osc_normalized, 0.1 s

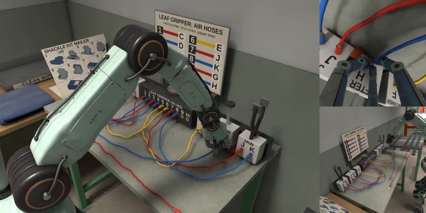R 615 -88 55, 46 0 -89, -12 99 -7, 14, tips 0 -17 147, 11 7 148, -13 8 147. Base. Camera -113 -495 752, 59 60 -54, 72 -70 0

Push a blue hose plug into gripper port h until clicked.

[-0.002, 0.000, 0.000, 0.000, 0.000, 0.000, 0.90, 0.000, 0.068, -0.049, -0.080, -0.047, -0.080, 0.079, -0.045, -0.076, 0.000, 0.000, 0.000]
